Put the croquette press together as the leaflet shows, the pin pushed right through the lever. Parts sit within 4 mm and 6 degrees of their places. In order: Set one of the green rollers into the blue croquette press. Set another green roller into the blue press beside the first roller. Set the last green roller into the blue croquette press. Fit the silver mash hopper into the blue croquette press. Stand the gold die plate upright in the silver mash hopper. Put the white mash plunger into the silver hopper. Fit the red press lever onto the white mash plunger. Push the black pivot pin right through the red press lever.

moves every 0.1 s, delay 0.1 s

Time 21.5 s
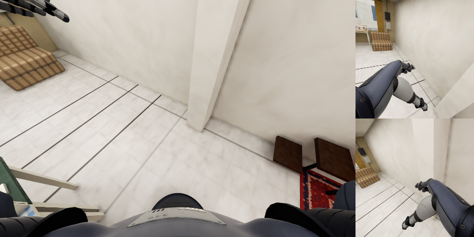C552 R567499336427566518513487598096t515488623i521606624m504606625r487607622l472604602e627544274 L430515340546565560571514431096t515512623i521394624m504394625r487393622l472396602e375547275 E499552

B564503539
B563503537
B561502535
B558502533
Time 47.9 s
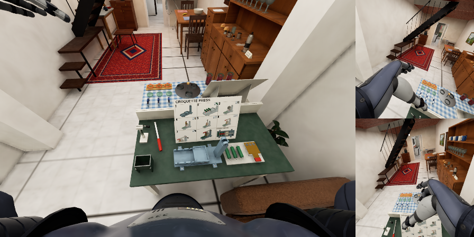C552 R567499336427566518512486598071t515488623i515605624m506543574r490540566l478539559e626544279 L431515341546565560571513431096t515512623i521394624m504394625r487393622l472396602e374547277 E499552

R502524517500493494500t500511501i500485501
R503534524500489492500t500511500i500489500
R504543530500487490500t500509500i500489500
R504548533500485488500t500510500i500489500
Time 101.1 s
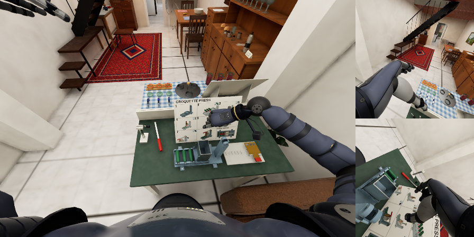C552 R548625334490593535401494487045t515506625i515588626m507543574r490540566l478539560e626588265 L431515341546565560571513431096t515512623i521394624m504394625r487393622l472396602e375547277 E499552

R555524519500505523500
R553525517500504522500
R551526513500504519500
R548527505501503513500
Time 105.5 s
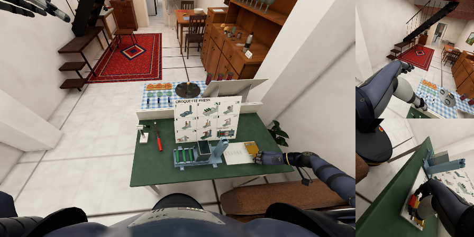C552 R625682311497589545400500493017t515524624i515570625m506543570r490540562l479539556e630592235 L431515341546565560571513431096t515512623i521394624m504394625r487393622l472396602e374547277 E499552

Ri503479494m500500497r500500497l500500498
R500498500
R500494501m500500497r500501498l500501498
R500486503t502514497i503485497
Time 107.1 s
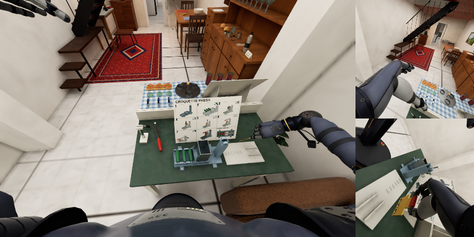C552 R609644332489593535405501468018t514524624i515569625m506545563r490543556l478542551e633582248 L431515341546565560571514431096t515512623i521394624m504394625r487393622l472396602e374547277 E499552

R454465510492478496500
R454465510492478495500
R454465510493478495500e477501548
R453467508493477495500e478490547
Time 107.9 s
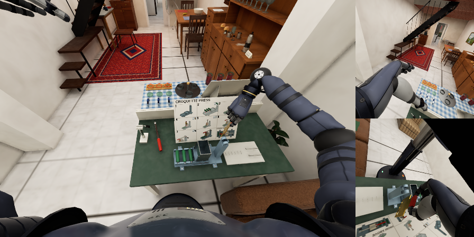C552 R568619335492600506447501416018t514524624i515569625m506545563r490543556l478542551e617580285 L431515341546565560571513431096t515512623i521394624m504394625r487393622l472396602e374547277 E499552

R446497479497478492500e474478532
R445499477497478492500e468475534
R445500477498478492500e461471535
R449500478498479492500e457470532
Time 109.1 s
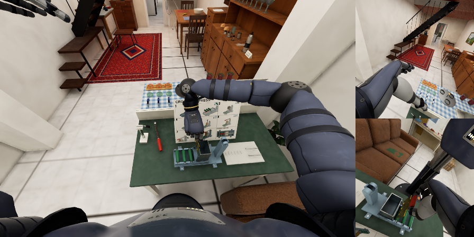C552 R526621318515599501507500400018t514524624i515569625m506545563r490543556l478542551e583560313 L431515341546565560571513431096t515512623i521394624m504394625r487393622l472396602e374547277 E499552

hold
R503508496501500503500
R507515494502499506500
R510512493504498505500
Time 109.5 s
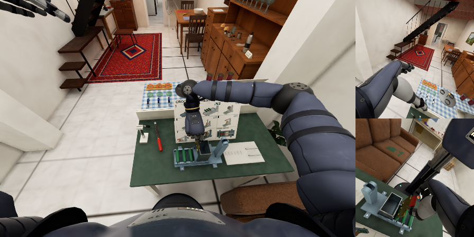C552 R527623317512599502508501400018t514524624i515569625m506545563r490543556l478542551e585561312 L431515341546565560571513431096t515512623i521394624m504394625r487393622l472396602e375547277 E499552

R509506494506497501500
R506505496
R503505498501499499500
R501506499500500499500
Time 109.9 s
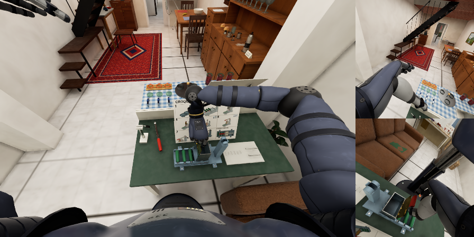C552 R530627316510599509511507401018t514524624i515569625m506545563r490543556l478542551e589562310 L431515341546565560571514431096t515512623i521394624m504394625r487393622l472396602e374547277 E499552

R501506499
R501503498500501500500
R501501497500502500500
R501499497500504500500
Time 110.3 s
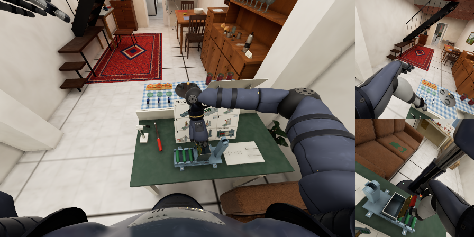C552 R530629315511599508510507401018t514524624i515569625m506545563r490543556l478542551e590564310 L431515341546565560571513431096t515512623i521394624m504394625r487393622l472396602e374547277 E499552

R501499497500506501500t503521494
R501501499500505501500
R501502500
R500504501499500500500
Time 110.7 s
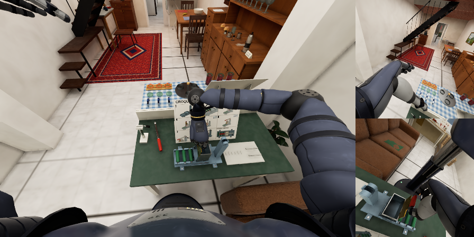C552 R531629314511599508503508400018t514524624i515569625m506545563r490543556l478542551e592564309 L431515341546565560571513431096t515512623i521394624m504394625r487393622l472396602e374547277 E499552

R499505501498498500500
R499503501
hold
hold
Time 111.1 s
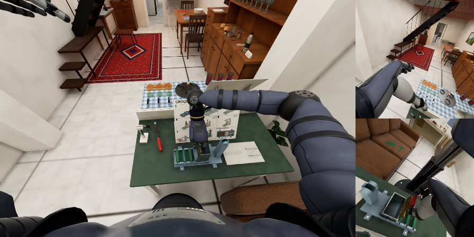C552 R530631315510599506505506400018t514524624i515569625m506545563r490543556l478542551e591565309 L431515341546565560571513431096t515512623i521394624m504394625r487393622l472396602e374547277 E499552

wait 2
R499505504496499498500
R498511507493498497500e483505506
R498515507494498498500
R500518506496499500500
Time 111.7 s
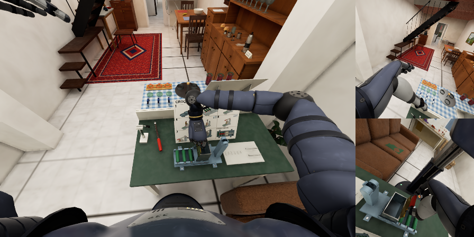C552 R530633316512599501506501400018t514524624i515569625m506545563r490543556l478542551e587567311 L431515341546565560571514431096t515512623i521394624m504394625r487393622l472396602e374547277 E499552

R501521502
R501522500
R500519500500500500500
R500515500
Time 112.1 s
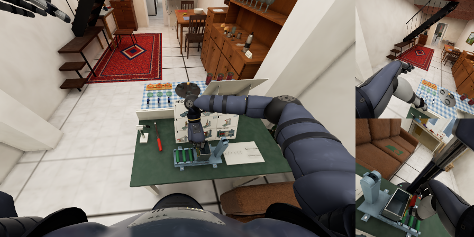C552 R530643318512599498507497400018t514524624i515569625m506545563r490543556l478542551e584572311 L431515341546565560571513431096t515512623i521394624m504394625r487393622l472396602e374547277 E499552

R500511500
R500506500
R500502499
hold
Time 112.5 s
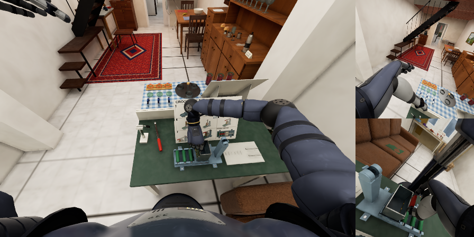C552 R530648318513599497507496400018t514524624i515569625m506545563r490543556l478542551e583575310 L431516341546565560571513431096t515512623i521394624m504394625r487393622l472396602e374547277 E499552

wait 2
R500501500t501511498i501489498
Rt500499500i500499500
Rt500498500i500501500
Rt500497500i500502500
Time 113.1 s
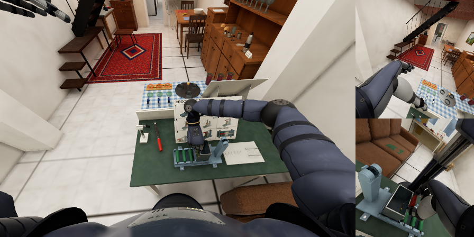C552 R530648318512599498507497400020t514523624i514571626m506545563r490543556l478542551e583575310 L431515341546565560571513431096t515512623i521394624m504394625r487393622l472396602e374547277 E499552

Rt500497500i500503500
Rt500493500i500507500m500499503r500499502l500499501
Rt501494500m500500506r501497503l501497503
Ri501504500m500500506r500498506l501498505
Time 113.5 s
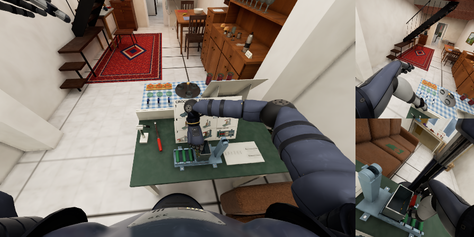C552 R530648318513599497507497400028t514517624i514576626m506544565r490542557l478541551e583575310 L431516341546565560571513431096t515512623i521394624m504394625r487393622l472396602e374547277 E499552

Rm500500506r500499504
Rm500499505l500500502
Rm500499504r500500502l500500503
Rr500500502
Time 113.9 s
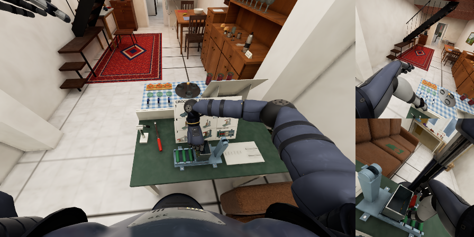C552 R530648318513599497507497400031t515515624i515579626m506543573r490540562l478539556e583575310 L431515341546565560571513431096t515512623i521394624m504394625r487393622l472396602e374547277 E499552

Rr500500502l500500503
Rr500500502
Rr500500502
Rr500500502
Li501500500r500508501l500501501
Rl501500500 Li502500500m501500500r500538496l502520507
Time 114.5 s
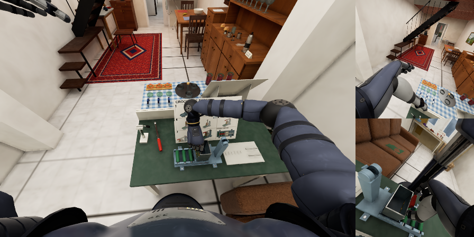C552 R530648318513599498507497400031t515515624i515579626m506543574r490540566l478539559e583575310 L431515341546565560571513431096t515512623i521394624m504394625r487393622l472396602e374547277 E499552

Lm502500500r502562471l505552498
Li502500500r503551451l507561471
Lr503524453l505538452
Ll502511465
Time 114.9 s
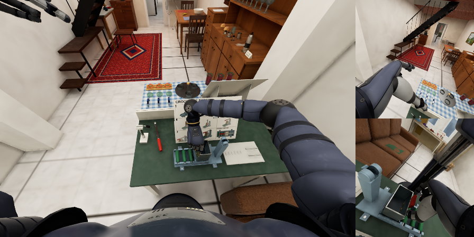C552 R530648318513599498507497400031t515515624i515579626m506543574r490540566l479539559e583575310 L431515341546565560571513431096t515512623i524395624m506394625r490459582l478459587e374547277 E499552

Lr500500491l500499484
Lr500500498
R500498500 L501503500499501501500t500492501i500511501m500508500r500500499l500500497
R500494500 L501509501498502502500t500488501i500515501m500512500
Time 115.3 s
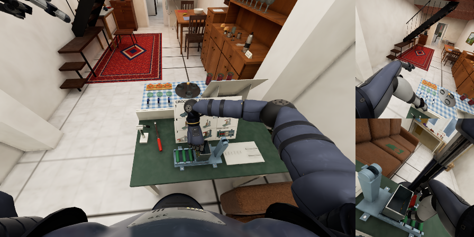C552 R530648318513599497507497400031t515515624i515579626m506543574r490540566l479539559e583575310 L431516341546565560571513431096t515512623i524395625m506394625r490460567l479461561e374547277 E499552

R501486500500501500500e505490501 L502521503496503505500t500487501i500513500m500512500
R503477501500504500500e509485501 L504534504493505508500t500488500i500511500m500512500
R508468501500508500500e517483498 L505545506491507510500t500487500i500512500m500512500
R513459501500514500500e526480494 L507554507489509512500t500488500i500512500m500512500
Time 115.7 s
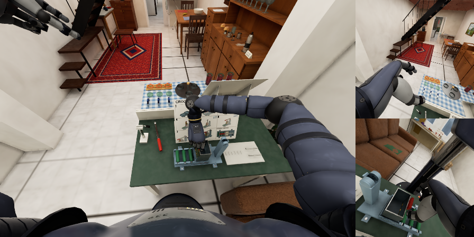C552 R531640318512599497503497400031t515515624i515579626m506543574r490540566l479539559e585571310 L432527342543574552565514425068t515495624i524414625m506411625r490460566l478461560e373550276 E499552

R517454501500519500500e533478489 L508559507488509514500t500489500i500505500m500512500
R520450501500523500500e536477485 L509559507488509514500t500497500i500504500m500505500
R523450500499525500500e539477480 L509559507489509514500t500498500m500504500
R525453500499526500500e538478477 L508560507489509515500
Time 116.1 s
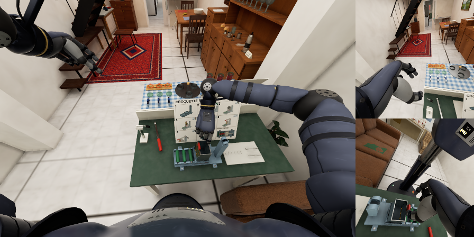C552 R538619318511599494473497404031t515515624i515579626m506543574r490540566l479539559e599562306 L435554344532589532551512415047t515485624i524423625m506423625r490460566l478461560e372557274 E499552

R529460501499526500500 L508560507490509516500t500491499i499505499m500505499r500499498l501500499
R536470501500525500500 L508560507491510516500t500498500i500501500m500501500r500499500l501500500
R544482501500525500500 L509560507491510516500i500499500
R551492501499526500500 L509561507492509516500r500500501e511516512
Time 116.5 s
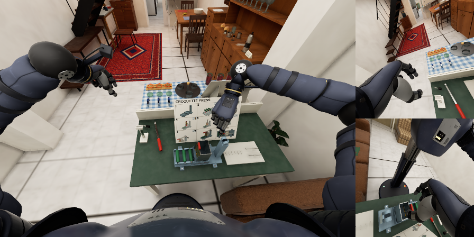C552 R553603318508599491438497421031t515515624i515579626m506543574r490540566l479539559e616554293 L438580347513598515535509407039t515480624i524426625m506426625r490459566l479461559e375563276 E499552

R554498501499525500500 L510561506493509517500t500501500e512516513
R552501501500523500500 L510561506493509517500e515517515
R544503501500520500500 L509561506494509517500
R532504500500515499500 L508561506495509517500
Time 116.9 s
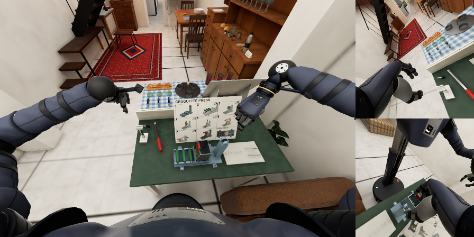C552 R575603318503599488414496449031t515515624i515579626m506543574r490540566l479539559e630553274 L441607349489599503520505402042t515482624i524425625m506425625r490460566l479461560e380571282 E499552

R519505500500509499500 L508561506495509517500
R508505501 L508559506496509516500
R502503501 L506551504497507513500
R500501500500500500500 L504539503498505510500e514513507
